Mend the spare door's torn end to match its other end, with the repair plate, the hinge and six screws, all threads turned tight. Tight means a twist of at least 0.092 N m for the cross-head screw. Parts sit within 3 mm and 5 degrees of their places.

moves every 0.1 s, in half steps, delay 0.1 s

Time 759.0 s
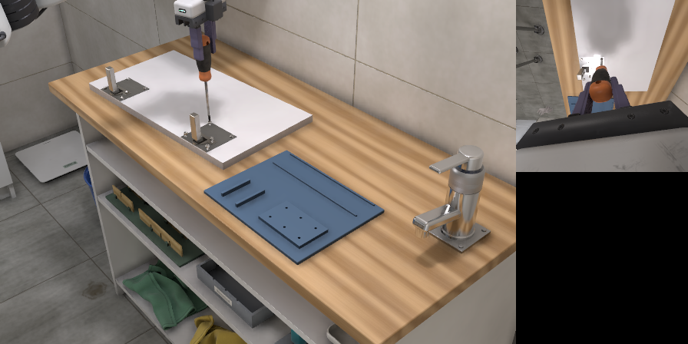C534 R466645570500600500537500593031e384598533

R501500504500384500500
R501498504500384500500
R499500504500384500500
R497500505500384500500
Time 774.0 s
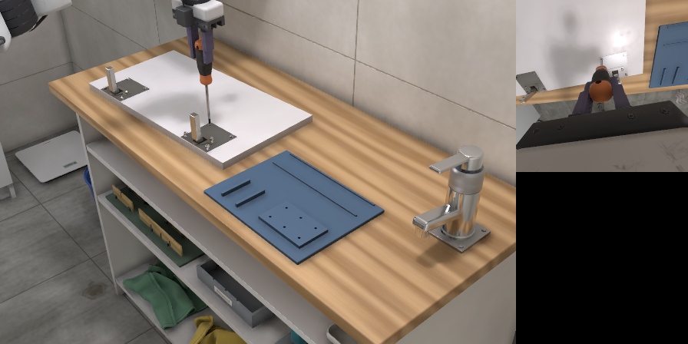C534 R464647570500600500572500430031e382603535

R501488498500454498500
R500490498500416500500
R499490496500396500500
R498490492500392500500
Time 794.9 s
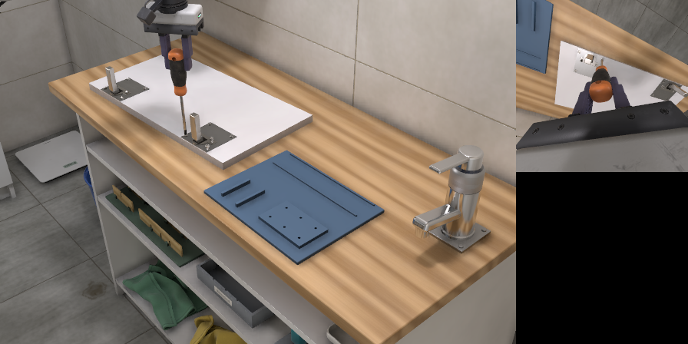C534 R453647560500600500406500535031e366594535

R501502498500612500500
R501502498500612500500
R501502496500612500500
R499502496500612500500
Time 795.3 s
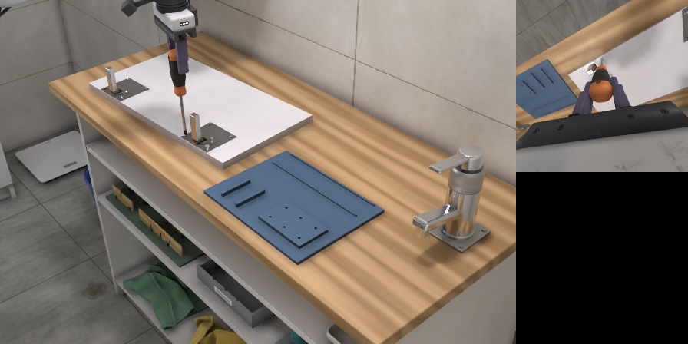C534 R453647559500600500473500596031e366599536

R499502496500612500500
R497502497500612500500
R497502497500612500500
R498502499500612500500
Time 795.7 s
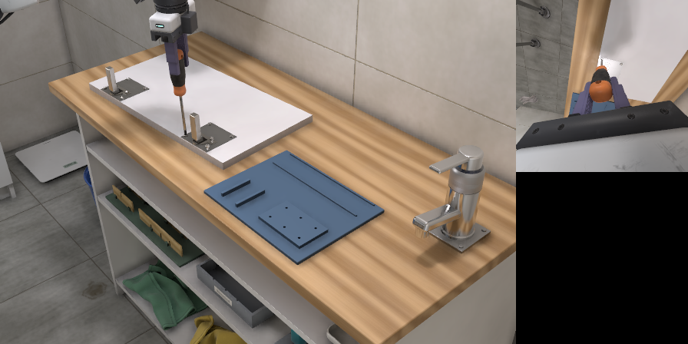C534 R453647558500600500544500590031e366601537

R498502499500612500500
R496502499500612500500
R496502499500612500500
R496502501500612500500
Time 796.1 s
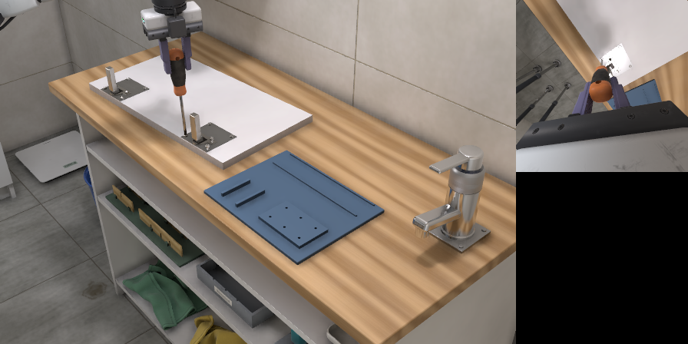C534 R452647558500600500599500517031e365604537

R497502503500612500500
R497502503500612500500
R499502502500608500500
R500502502500580500500
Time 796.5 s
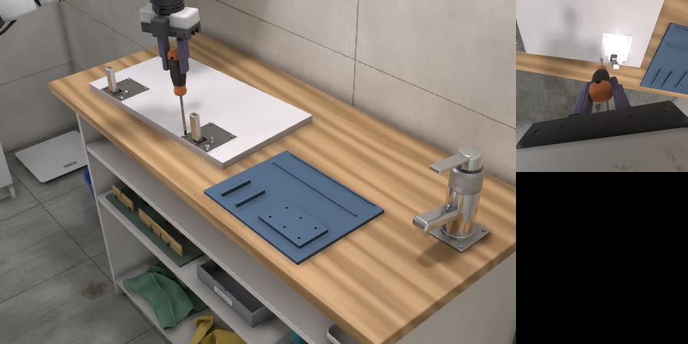C534 R451647558500600500585499447031e365606538

R500502502500548500500
R500502500500522500500
hold
hold
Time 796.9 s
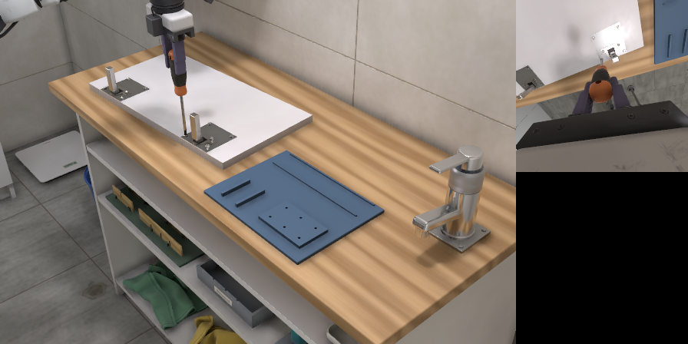C534 R451647559500600500557499418031e365607538

R500500500500496500500
R502496500500492500500
R502492500
R500488500500490500500
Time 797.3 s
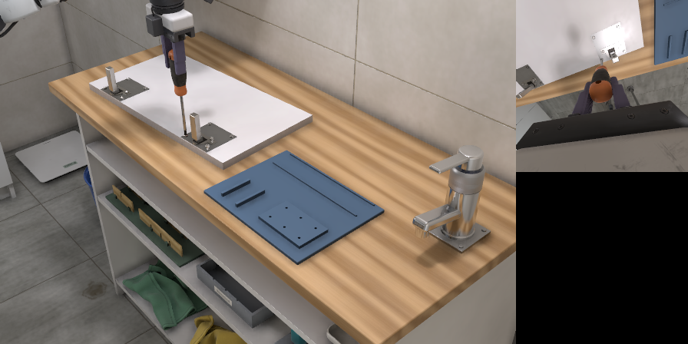C534 R451647558500600500559500419031e365606538

R500490498500454500500e500500500
R501492498500414500500
R505494497500394500500
R506492499500392500500
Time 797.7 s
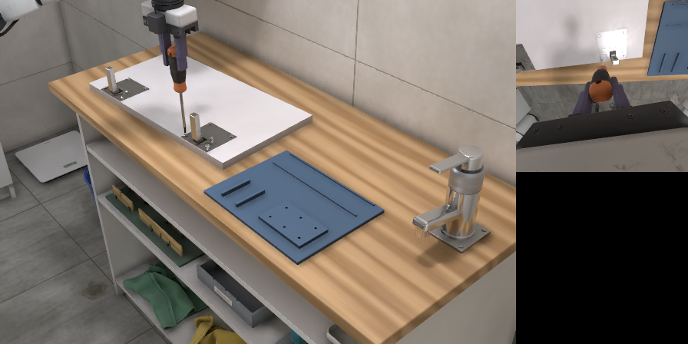C534 R451645558500600500582500443031e365606538

R506492499500392500500
R506490499500392498500
R508490500500392498500
R511490502498392500500
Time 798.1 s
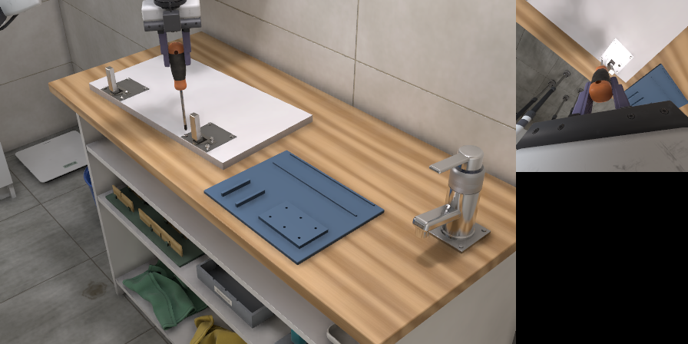C534 R453643558500600500598500520031e366603537

R513492503498392500500
R513494503500392500500
R513496503500392500500
R511496503500392500500
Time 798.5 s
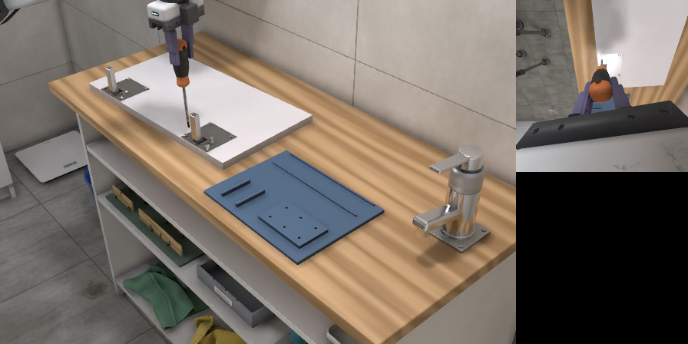C534 R456642558500600499544500590031e370599536

R511498503500392500500
R509498504500392500500
R505500505500392500500
R503502505500394500500
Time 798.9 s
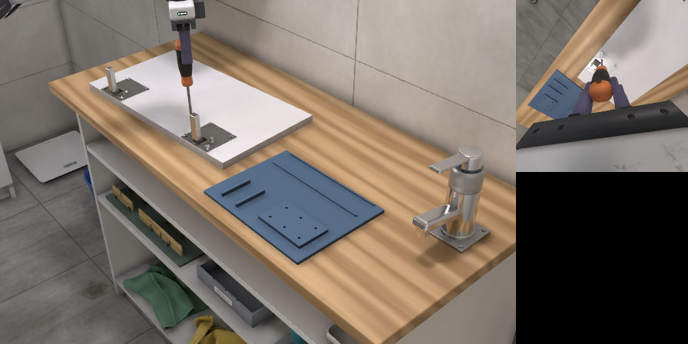C534 R458641559501600499465501594031e371596535

R503506503500406500500
R500508502500424500500
R499506502500456500500
hold
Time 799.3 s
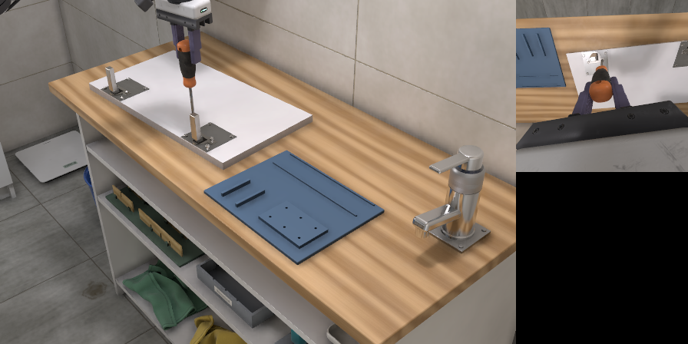C534 R458643560501600500416501555031e372594534

R500498500
hold
hold
hold
R501502504500466500500
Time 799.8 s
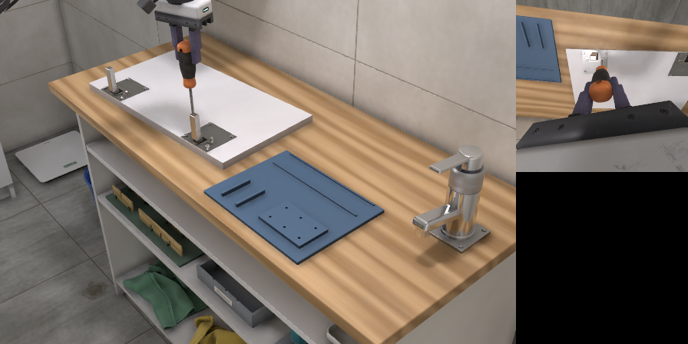C534 R458643560501600500415501553031e372594534

R501502506500432500500
R502502508500420500500
R502504508500426500500
R503504503500454500500
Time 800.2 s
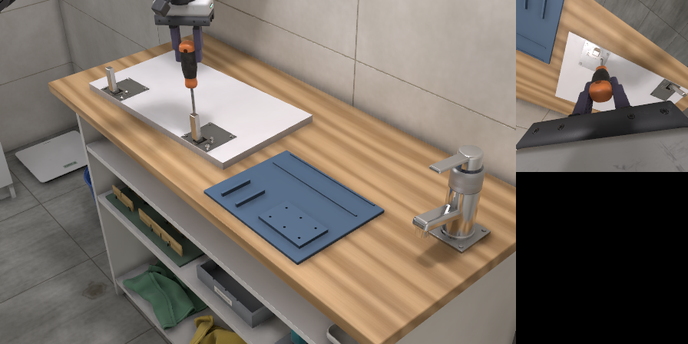C534 R459643561501600500400501509031e372592534

R502506501
R500508500500498500500
R500508500500502500500
R500506500500516500500
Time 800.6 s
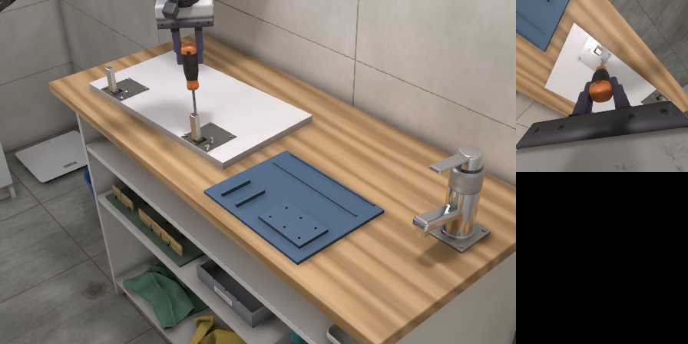C534 R459645562501600500400501496031e373593534

R502502500500532500500
R502502500500540500500
R502502500500546500500
R501502498500572500500
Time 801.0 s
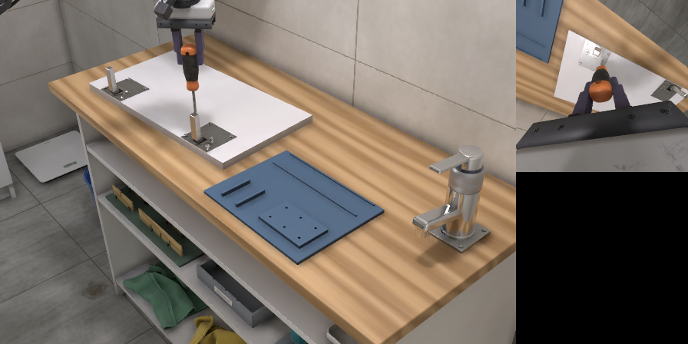C534 R459645562501600500402501519031e373593534

R503502497500600500500
R503502497500614500500
R501502496500618500500
R501502496500618500500
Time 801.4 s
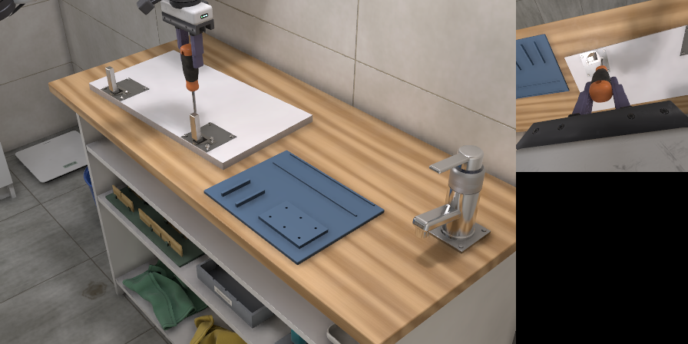C534 R460645561500600500441500580031e373596535

R499502496500618500500
R499502496500618500500
R497502497500618500500
R497502497500618500500
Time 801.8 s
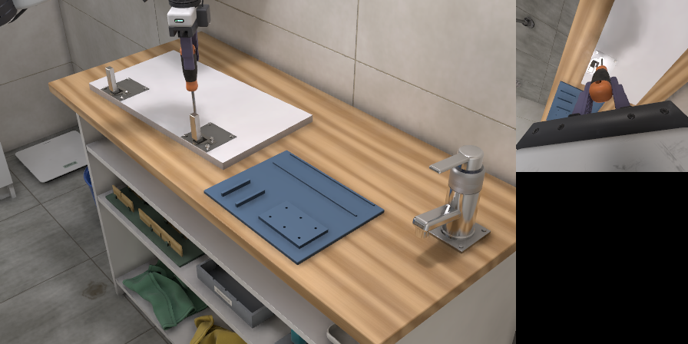C534 R460645560501600500524500597031e373599536

R497502497500618500500
R498502499500618502500
R496502499500618500500
R496502501500618500500
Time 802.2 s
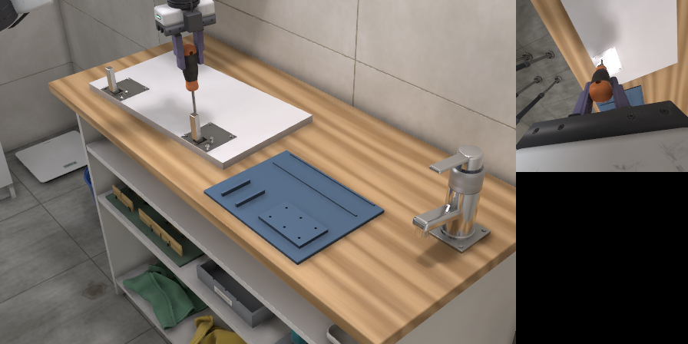C534 R459645559500600500590500543031e373602536

R496502501500618500500
R496502501502618500500
R497502503502620500500
R497502505500618500500
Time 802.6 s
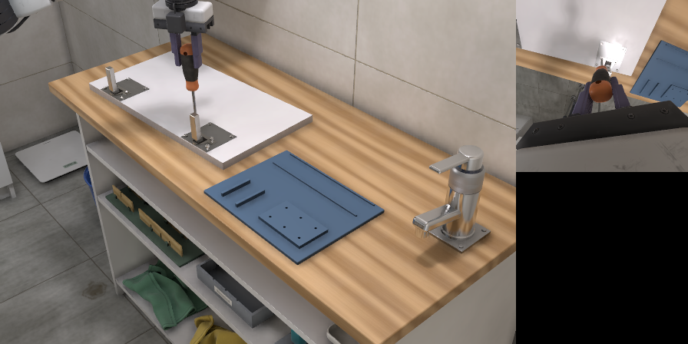C534 R458645560501600500585499447031e372604537

R499502504500610500500
R499502502502570500500
R500502500
R500502500500504500500
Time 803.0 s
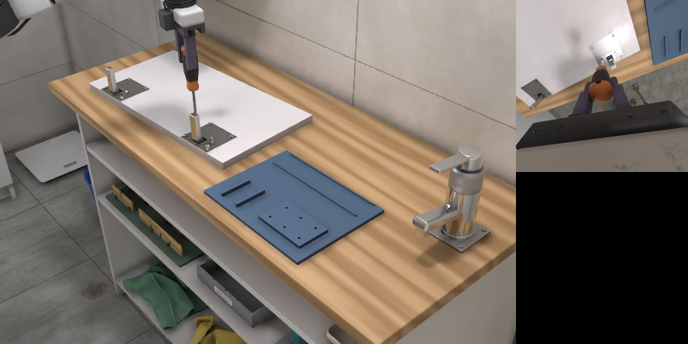C534 R457645560501600500547499412031e372605537

hold
hold
R500498500500494500500
R500492500500480500500
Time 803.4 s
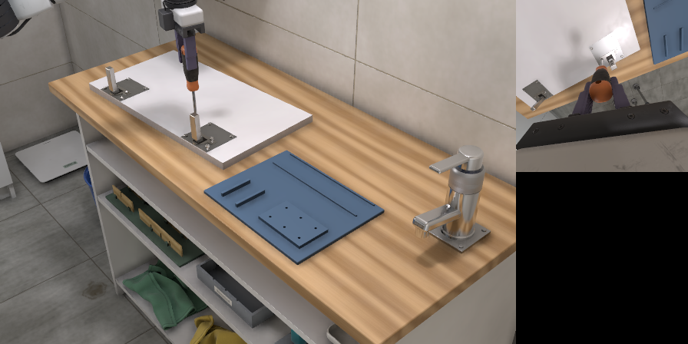C534 R457645560501600500548499412031e372605537

R502492500500444500500
R503496497500406500500
R503498497500388500500
R503498497498384500500
